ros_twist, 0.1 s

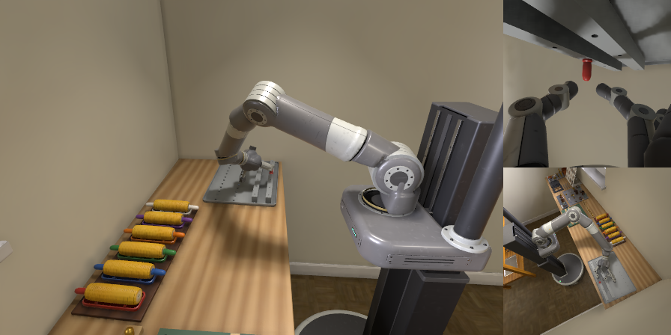R 394 -526 91, -59 -66 -47, 74 -67 0, 27, tips 0 -26 176, 30 124 157, 0 24 178, -30 122 160. Base. Camera 413 692 660, 4 -90 -43, -100 -4 1

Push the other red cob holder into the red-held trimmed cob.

twist: {linear: {x: -0.025, y: -0.043, z: -0.052}, angular: {x: 0.00, y: 0.00, z: 0.00}}
gripper: {position: 0.028}
thumb: {thumb_x: 0.000, thumb_y: 0.000, thumb_z: 0.000}
index: {index_x: 0.000, index_y: 0.000, index_z: 0.000}
middle: {middle_x: 0.000, middle_y: 0.000, middle_z: 0.000}
ring: {ring_x: 0.000, ring_y: 0.000, ring_z: 0.000}
cmd_vel: {linear: {x: 0.000, y: 0.000}, angular: {z: 0.00}}
